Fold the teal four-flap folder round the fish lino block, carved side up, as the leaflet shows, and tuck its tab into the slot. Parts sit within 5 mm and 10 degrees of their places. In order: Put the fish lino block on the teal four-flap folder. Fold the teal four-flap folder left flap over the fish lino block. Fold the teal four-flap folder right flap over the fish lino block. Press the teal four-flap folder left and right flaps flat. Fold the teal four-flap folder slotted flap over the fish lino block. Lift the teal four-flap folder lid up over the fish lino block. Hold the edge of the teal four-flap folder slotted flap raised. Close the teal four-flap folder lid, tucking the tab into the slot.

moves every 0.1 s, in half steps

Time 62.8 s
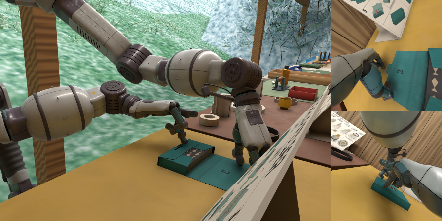C517 R515576431556576469566435462000t582607603i526560654m509554593e366563400 L554582401508599510482492598030t524477635i524408636m508446593e474531505

Rt452445493
Rt450444492i502491496 Li500499500
Rt452445493i502492496 L501504502
Rt452445493 L499504503
Rt452445492 L497504503i500499501
Rt452445493 L495504504
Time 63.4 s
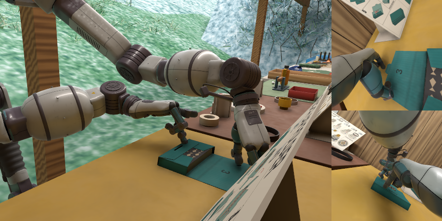C517 R515576430556576469566435462000t582607603i527560654m509554593e366563400 L554582401508599510482492598030t524477635i524407636m508446593e474532505

Rt451445493 L496504506
Rt450443492 L498504505
Rt451445493 L499504503
Rt451445493 L499504503
Rt452445492i501492497 L497504503
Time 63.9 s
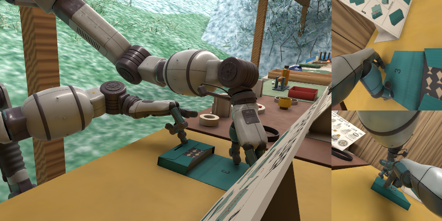C517 R515576430556576469566435462000t582607603i527560654m509554593e366563400 L553582402508599509482492598030t524477635i524406636m508446593e473532507

Rt451445493 L497504503
Rt450443492 L497506503
Rt450443492 L502504499i500502500
Rt451445493i502492496
Rt451445492 Li500503500
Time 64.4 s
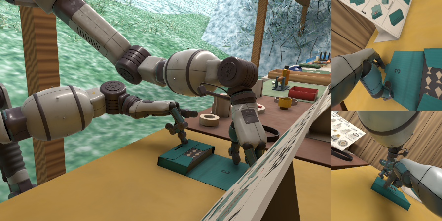C517 R515576430556576469566435462000t582607603i527560654m509554593e366563400 L552582402508599510481492598031t524477635i524405637m508446593e473532507

Rt451445493 L502504499
Rt450443492i501492497 Li500503500
Rt450444492
Rt451445493
Rt451445493 L500502500i500503499
Rt451445493 L501498502
Rt450444492 L499494503
R502514499t451445492 L499490503
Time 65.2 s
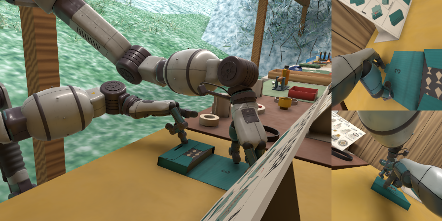C517 R515576430556576469566435462000t582607603i527560654m509554593e366563400 L552581402508599510481492598030t524477635i524406637m508446593e473532507

Rt451445493 L495490504
Rt451445492 L497494503i501504499
Rt451445493 L504498499
Rt451445493 L511506494i501505498
Rt449443491 L509514495i501505498
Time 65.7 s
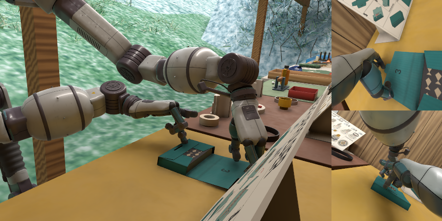C517 R515576431556576469566436462000t582607603i527560654m509554593e366563400 L552580402508599510481492598030t524477635i524407636m508446593e474532507

Rt451445493 L504520499
Rt451445493 L497514503
Rt451445493 L494504506i500502500
Rt453446491 L494496506
Rt458449487i500492497 L494494506
